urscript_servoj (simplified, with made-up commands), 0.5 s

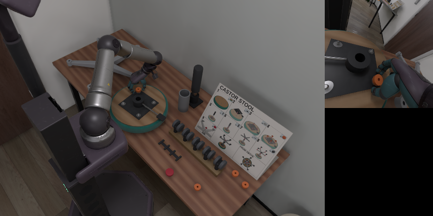R joints -43 71 -34 70 -121 -85 20, 469 265 89, 0 0 -100, -89 45 0, 45, tips 14 17 125, 24 77 125, 6 76 125, -10 41 62, -21 39 57. Torso joints 671. Base. Camera -192 -673 1307, 43 47 -77, 74 -67 1
servoj([-0.7515, 1.2444, -0.6014, 1.2291, -2.1070, -1.4818, 0.3559])
rq_move(135)
set_thumb([0.014, 0.017, 0.125])
set_index([0.024, 0.077, 0.125])
set_middle([0.006, 0.076, 0.125])
set_ring([-0.010, 0.041, 0.062])
set_little([-0.021, 0.039, 0.057])
set_torso([0.671])
set_base([0.000, 0.000, 0.0000])

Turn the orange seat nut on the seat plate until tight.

servoj([-0.7803, 1.2068, -0.6029, 1.3104, -2.1058, -1.4569, 0.3299])
rq_move(137)
set_index([0.024, 0.077, 0.126])
set_ring([-0.010, 0.040, 0.065])
set_little([-0.021, 0.039, 0.059])
